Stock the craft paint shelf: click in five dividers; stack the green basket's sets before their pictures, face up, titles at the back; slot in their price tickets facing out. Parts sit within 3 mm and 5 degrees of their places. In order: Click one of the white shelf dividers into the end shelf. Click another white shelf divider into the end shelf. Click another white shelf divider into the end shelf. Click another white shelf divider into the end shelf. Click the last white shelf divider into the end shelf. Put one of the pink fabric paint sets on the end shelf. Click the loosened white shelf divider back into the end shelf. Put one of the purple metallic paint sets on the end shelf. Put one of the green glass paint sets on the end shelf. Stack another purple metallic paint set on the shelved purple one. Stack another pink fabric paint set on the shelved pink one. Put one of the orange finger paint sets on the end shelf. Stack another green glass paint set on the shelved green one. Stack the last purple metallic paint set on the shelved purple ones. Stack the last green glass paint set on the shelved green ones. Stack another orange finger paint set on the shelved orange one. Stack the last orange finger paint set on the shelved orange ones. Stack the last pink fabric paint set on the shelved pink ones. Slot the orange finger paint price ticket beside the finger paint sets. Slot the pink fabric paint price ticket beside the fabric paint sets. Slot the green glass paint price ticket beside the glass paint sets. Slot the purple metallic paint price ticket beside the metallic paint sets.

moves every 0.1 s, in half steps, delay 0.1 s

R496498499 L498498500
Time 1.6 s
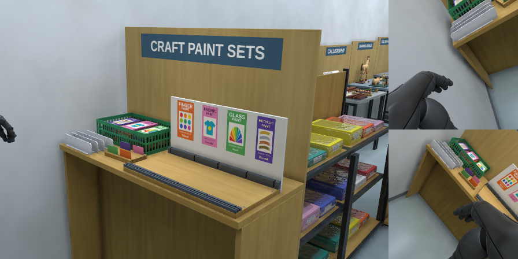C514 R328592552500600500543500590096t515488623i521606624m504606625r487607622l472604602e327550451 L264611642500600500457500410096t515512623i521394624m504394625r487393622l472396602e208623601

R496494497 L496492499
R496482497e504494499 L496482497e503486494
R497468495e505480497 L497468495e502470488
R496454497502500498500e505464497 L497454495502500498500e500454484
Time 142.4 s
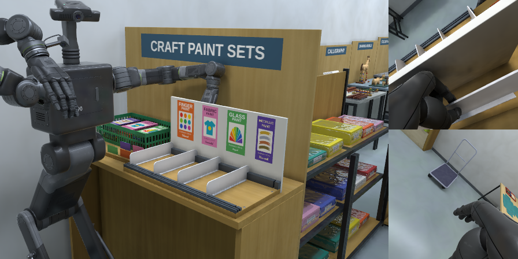C514 R411549489500600500581500441096t515488623i521606624m504606625r487607622l472604602e313506508 L517592675523592532553461575000t516460623i517447626m506455563r490457556l478458551e464553722

L502370486500496500500
L507386465498488502500
L512408439494480501500e542456459
L519434406490470503500e543452453
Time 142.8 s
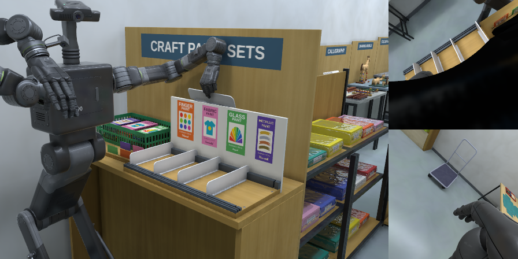C514 R411549489500600500581500441096t515488623i521606624m504606625r487607622l472604602e313506508 L517567673522592532550461578000t516460623i517447626m506455563r490457556l478458551e471548717

L522452382486462502500e541452451
L521470378486460502500e534464454
L519474388486464500500e528468459
L513484417488474500500
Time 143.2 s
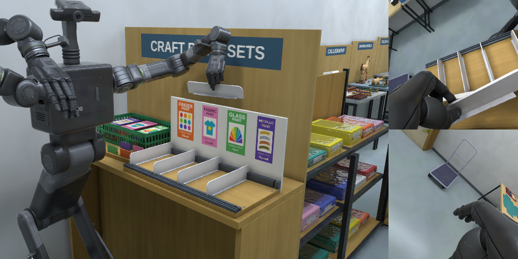C514 R411549489500600500581500441096t515488623i521606624m504606625r487607622l472604602e313506508 L521556652513595528531469590000t516460623i517447626m506455563r490457556l478458551e479538707

L509490449492482499500
L505496476
hold
L500498500498500500500
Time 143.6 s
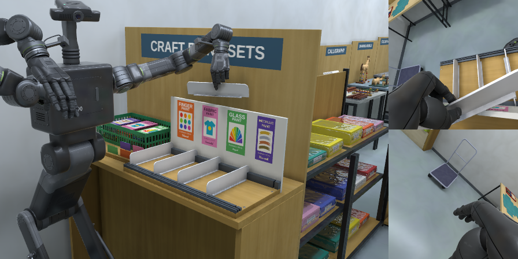C514 R411549489500600500581500441096t515488623i521606624m504606625r487607622l472604602e313506508 L523554640510596524518474595000t516460623i517447626m506455563r490457556l478458551e482535702

hold
hold
hold
hold
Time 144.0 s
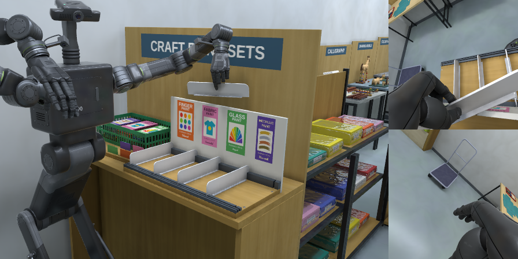C514 R411549489500600500581500441096t515488623i521606624m504606625r487607622l472604602e313506508 L523554640510597524518475595000t516460623i517447626m506455563r490457556l478458551e482535702

L498500500
hold
hold
hold
B502498503
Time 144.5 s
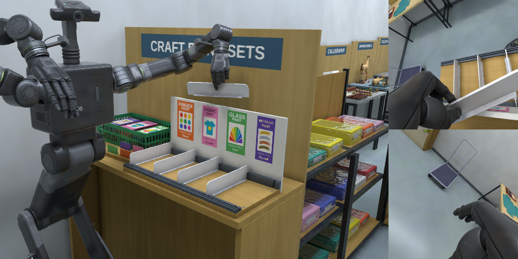C514 R411549489500600500581500441096t515488623i521606624m504606625r487607622l472604602e313506508 L523554640510597524518475595000t516460623i517447626m506455563r490457556l478458551e482535703

B507490513
B514479526
B522469539
B529461549
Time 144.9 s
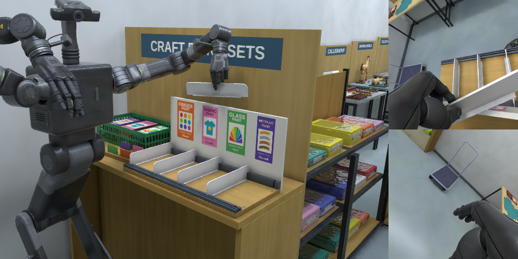C514 R416548487500600499583500444096t515488623i521606624m504606625r487607622l472604602e316506500 L522555642509597523514476596000t516460623i517447626m506455563r490457556l478458551e478535701

B534455558
B538451563
B539450566
B538451565
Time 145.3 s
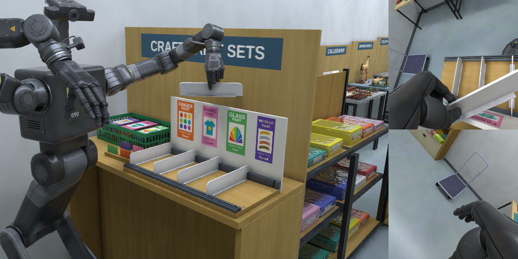C514 R437549468500600500591500458096t515488623i521606624m504606625r487607622l472604602e337506467 L515554638505597525498475597000t516460623i517447626m506455563r490457556l478458551e463535692

B536454561
B532459553
B526466545
B519474534
